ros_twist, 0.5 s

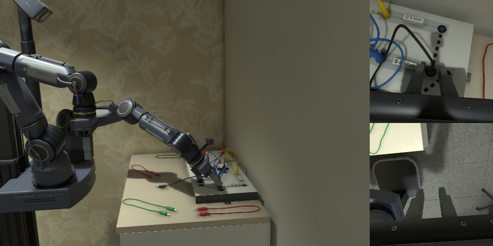R 247 -391 1066, 0 0 -100, 0 -100 0, 25. L 690 -160 860, 63 12 -76, 18 -98 0, 25. Base. Camera 463 -1474 1371, 8 98 -20, 100 -9 -3

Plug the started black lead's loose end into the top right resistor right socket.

right_twist: {linear: {x: 0.046, y: 0.069, z: -0.027}, angular: {x: 0.01, y: 0.23, z: -0.07}}
right_gripper: {position: 0.025}
left_twist: {linear: {x: -0.098, y: 0.053, z: 0.131}, angular: {x: -0.04, y: 0.22, z: -0.05}}
left_gripper: {position: 0.025}
cmd_vel: {linear: {x: 0.000, y: 0.000}, angular: {z: 0.000}}
